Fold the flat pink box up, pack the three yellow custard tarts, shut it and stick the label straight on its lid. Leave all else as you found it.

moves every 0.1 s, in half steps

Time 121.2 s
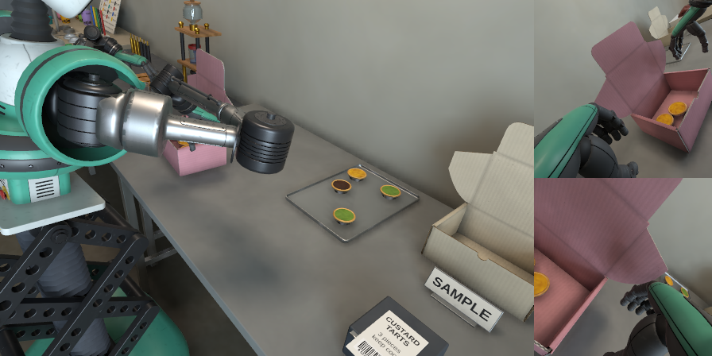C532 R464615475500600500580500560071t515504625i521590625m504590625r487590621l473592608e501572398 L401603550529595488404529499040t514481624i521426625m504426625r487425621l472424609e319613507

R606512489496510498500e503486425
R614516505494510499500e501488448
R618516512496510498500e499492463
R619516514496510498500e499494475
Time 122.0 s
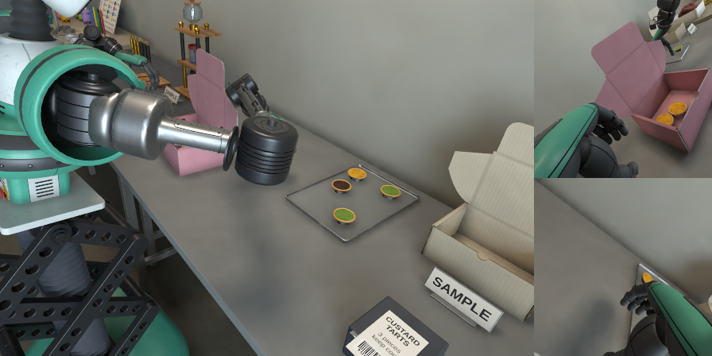C532 R508621478501600494588502548071t515504625i521590625m504590625r487590621l473592608e501569384 L401603550529595489404529499040t514481624i521426625m504426625r487425621l472424609e319612507

R617516515498510497500
R617516515498510497500
R617514515496510498500
R617516515496512498500e501500544
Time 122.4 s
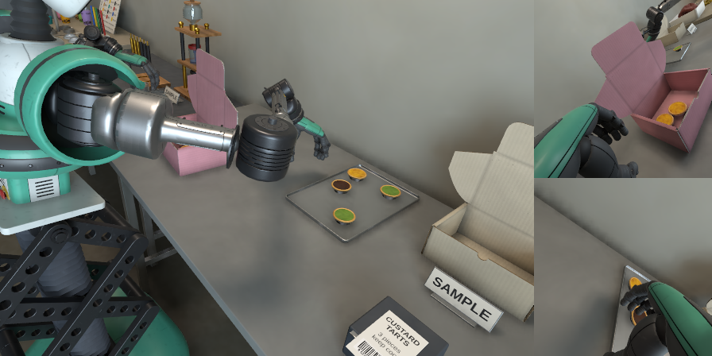C532 R532625481502600492591502542071t515504625i521590625m504590625r487590621l473592608e501570389 L401603550529595489404529499040t514481624i521426625m504426625r487425621l472424609e319612507

R617516515497512495500e501498551
R615516516497510495500
R614516517498510497500
R614516517498510497500
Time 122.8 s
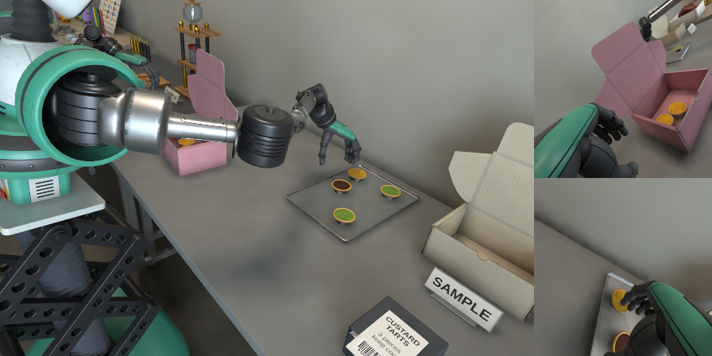C532 R559628484503599488594501534071t515504625i521590625m504590625r487590621l473592608e501570400 L401603550529595489404529499040t514481624i521426625m504426625r487425621l472424609e319613508

R597516513498510497500
R570512511498506497500
R540506508498504497500
hold
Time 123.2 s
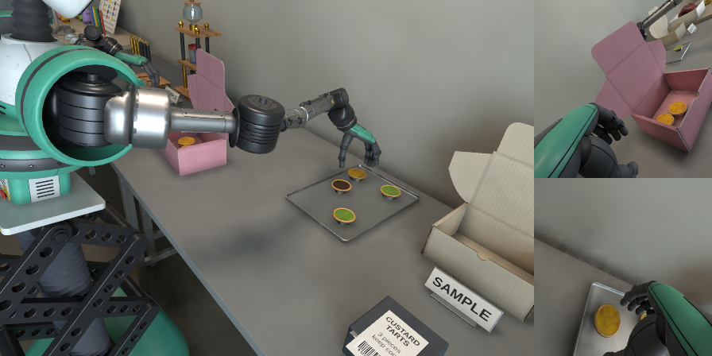C532 R572630485503599487595501530071t515504625i521590625m504590625r487590621l473592608e497571415 L401603551529595489404529499040t514481624i521426625m504426625r487425621l472424609e319612508

hold
hold
hold
R500508504501498497500t500496500i500503500m500504500r500504500l500503499
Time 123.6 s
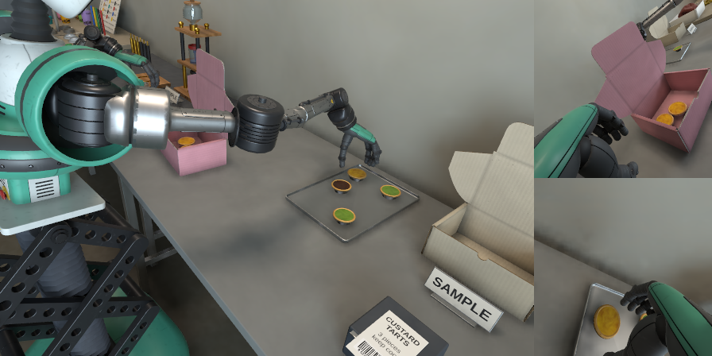C532 R572630486504599486595500530071t515504625i521590626m504590625r487590621l473592608e497571416 L401603550529595488404529499040t514481624i521426625m504426625r487425621l472424609e319612508

R504516510502496496500
R506528513503494493500
R506536513503494493500
R502542508501494494500
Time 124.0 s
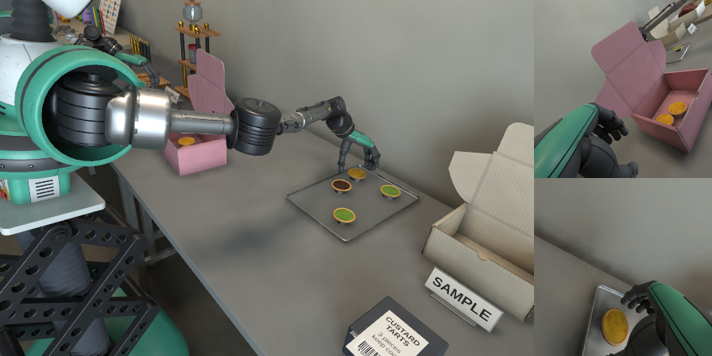C532 R573636488508599488594496533078t515500625i521593626m504593625r487594622l473595607e495574418 L401603550529595488404529499040t514481624i521426625m504426625r487425621l472424609e319613508

R500538504
R499528503
R501516502
R500508500
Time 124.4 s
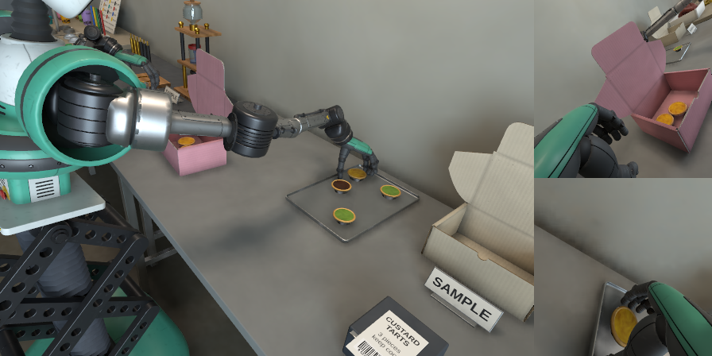C532 R574641489509599489594495535078t515500625i521593626m504593625r487594622l473595607e494576420 L401603550529595488404529499040t514481624i521426625m504426625r487425621l472424609e319613508

hold
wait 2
Rt500504500i500496500m500495500r500495500l500496502
hold
Ri500496500m500495500r500495500l500496501
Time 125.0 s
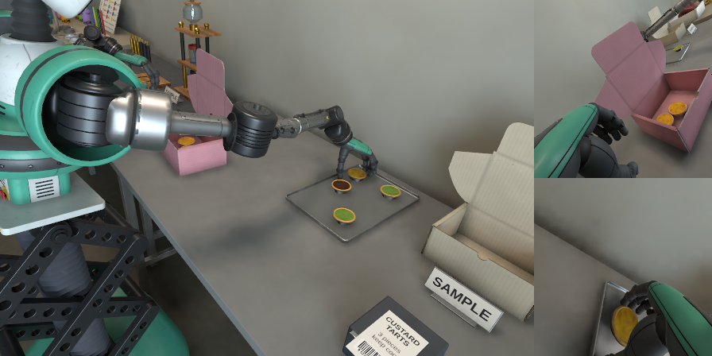C532 R573641489509599488594495534073t515502625i521590626m504590625r487590621l473592608e494577420 L401603550529595488404529499040t514481624i521426625m504426625r487425621l472424609e319613508

Rt500504500i500495500m500495500r500495500l500494501
Rt500504500m500495500r500495500l500494500
Rt500504500i500495500m500495500r500495500l500494500
Rt500504500i500495500m500495500r500495500l500495500
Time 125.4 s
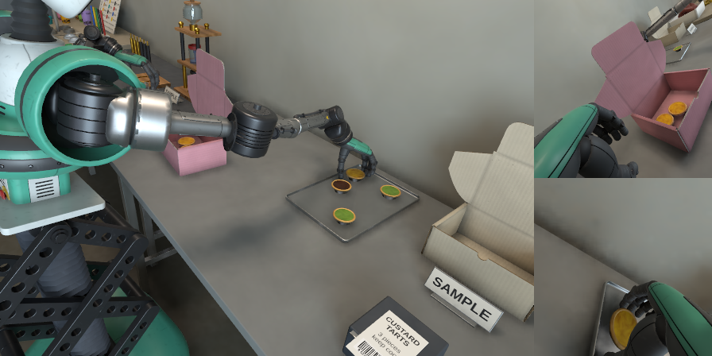C532 R573641489509599488594495534066t515504624i521585625m504585625r487585621l473585609e494577420 L401603550529595488404529499040t514481624i521426625m504426625r487425621l472424609e319613508

Rt500504500i500495500m500495500r500495500l500494500
Rt500505500i500495500m500495500r500495500l500494500
Rt501505500i500495500m500495500r500495500l500495500
Rt501505500i500495500m500495500r500495500l500495500
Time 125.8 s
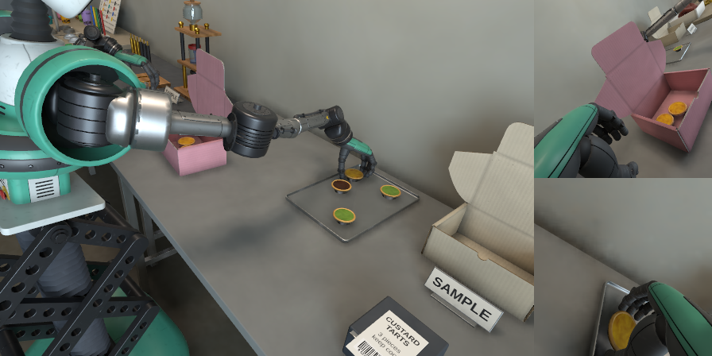C532 R573641489509599488594495534055t514508624i521578626m504578625r487578622l473577609e494577420 L401603550529595488404529499040t514481624i521426625m504426625r487425621l472424609e319613508

Rt501501500i500495500m500499500r500495500l500495500
Ri500495500r500495500l500495500
Ri500495500r500495500l500495500
Rt500503500i500499500m500499500l500500501
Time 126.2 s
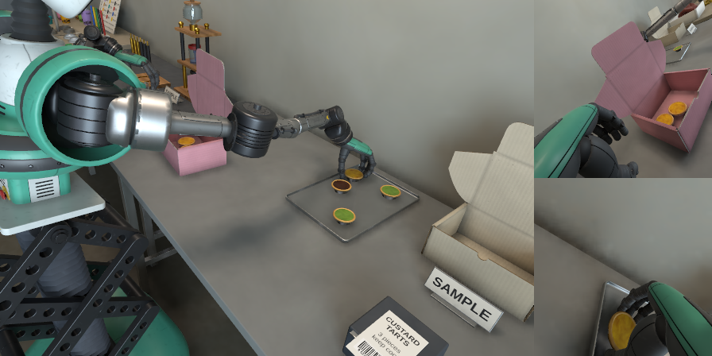C532 R573641489509599488594495534052t515508624i521573626m504578626r487572622l473570609e494577420 L401603550529595488404529499040t514481624i521426625m504426625r487425621l472424609e319613508

Rt501509500i500498499m500498499l500501500
R500494500r500499500
R504480500i500497500m500497500
R504458500t500507500i500497500m500497500
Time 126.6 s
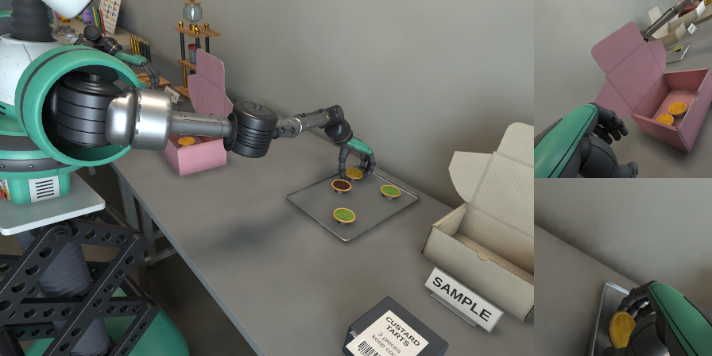C532 R574640489509599488594495534049t516511624i521573625m504577625r487571622l473571609e494576420 L401603550529595488404529499040t514481624i521426625m504426625r487425621l472424609e319613508

R502436499t499506500i500496500r500498499e514468480
R485430495502498499500
R459440490503496501500
R426460487502494503500
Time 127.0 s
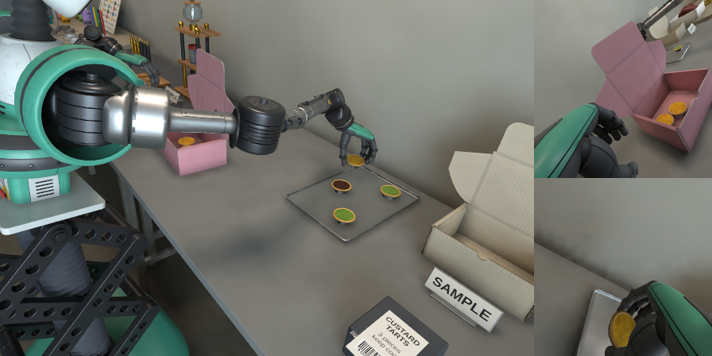C532 R570628488510599489593495536047t515511625i521571626m504576625r487571621l473571609e498571411 L401603550529595488404529499040t514481624i521426625m504426625r487425621l472424609e319612507

R404472486502492503500
R392482484502492503500
R387486485502492503500e509492434
R385486484503492505500
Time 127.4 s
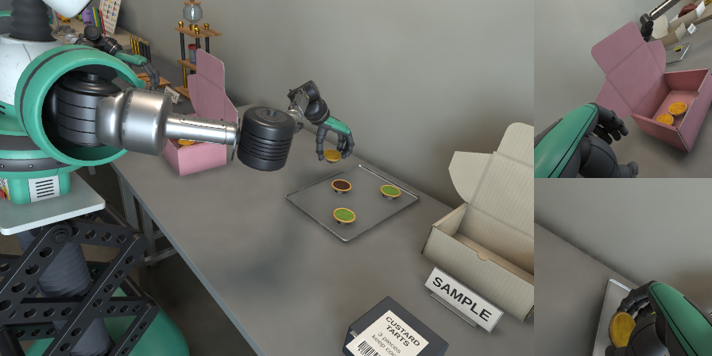C532 R550624485509599492591495540047t515512625i521571626m504576625r487570621l473571609e501569395 L401603550529595488404529499040t514481624i521426625m504426625r487425621l472424609e319612507

R385486484501492506500
R385486484501492506500
R386486486500490504500t499507499i499496499m500496499l500497500
R386486486502490503500
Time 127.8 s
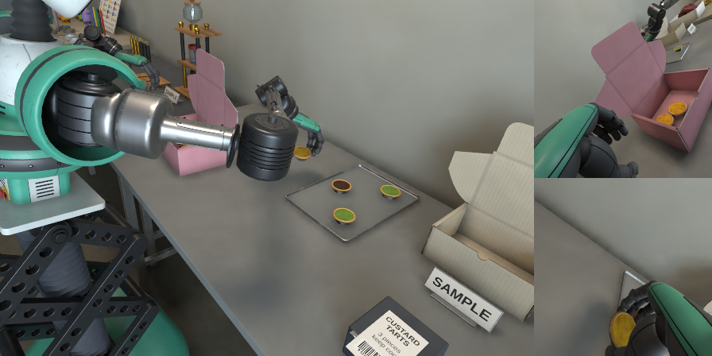C532 R527621482507600494589497546046t515512625i521571625m504575625r487570621l473571609e501569387 L401603550529595488404529499040t514481624i521426625m504426625r487425621l472424609e319612507

R386486486503492505500e499494479
R386488486503492505500m500497500e500490488
R386486486501490506500e500496496
R385488484500490504500e499502503
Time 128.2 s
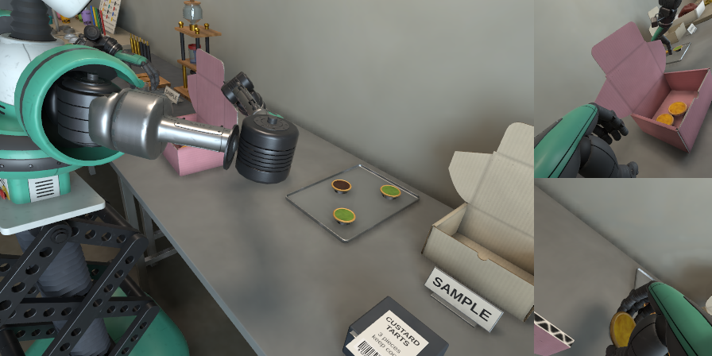C532 R504619479505600497586498551044t514513624i521570625m504574625r487570621l472568609e501568383 L401603550529595488404529499040t514481624i521426625m504426625r487425621l472424609e319612507

R385488484500492504500
R386488486502492503500
R386486486503492505500
R387486487503490505500
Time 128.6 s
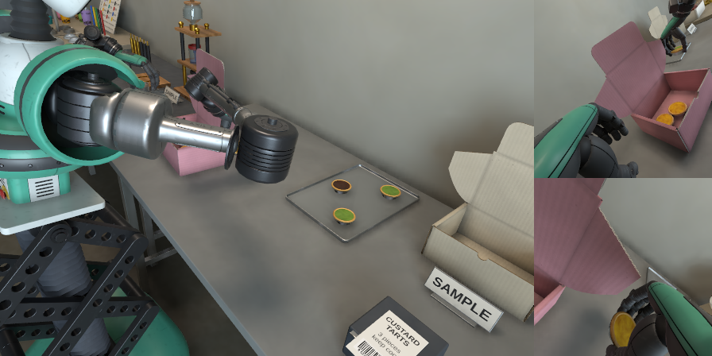C532 R481616475503600499583499556044t514513624i521570625m504574626r487570621l472568609e501569386 L401603550529595488404529499040t514481624i521426625m504426625r487425621l472424609e319612507

R386488490500490504500e500506554
R396488507499490503500e498506577
R410488534499490498500e491506600
R427488564497488495500e481504615
